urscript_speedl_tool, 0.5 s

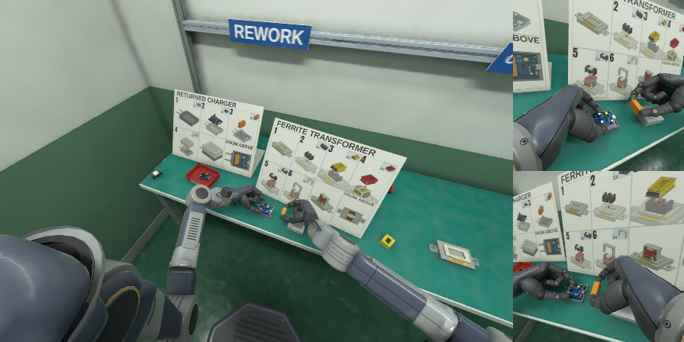R 101 587 333, -68 64 34, 45 0 90, 14, tips 15 27 124, 16 67 125, 7 45 63, -10 43 56, -22 42 51. L 18 614 374, 71 65 -27, -42 7 -91, 11, tips 14 -28 124, 15 -64 125, 7 -44 68, -10 -41 60, -22 -40 55. Base. Head 14 48. Camera 642, 0 75 67, 100 0 0

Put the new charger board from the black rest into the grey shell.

speedl(in_tool([0.000, 0.000, 0.000, 0.00, 0.00, 0.00]), a=5) # right
rq_move(255) # right
set_thumb([0.000, 0.000, 0.000]) # right
set_index([0.000, 0.000, 0.000]) # right
set_middle([0.000, 0.000, 0.000]) # right
set_ring([0.000, 0.000, 0.000]) # right
set_little([0.000, 0.000, 0.000]) # right
speedl(in_tool([-0.007, -0.003, -0.001, -0.07, -0.09, -0.05]), a=5) # left
rq_move(255) # left
set_thumb([-0.003, 0.000, -0.001]) # left
set_index([0.000, 0.000, 0.000]) # left
set_middle([0.000, 0.000, 0.000]) # left
set_ring([0.000, 0.000, 0.000]) # left
set_little([0.000, 0.000, 0.000]) # left
set_base([0.000, 0.000, 0.000])
set_head([0.00, 0.00])
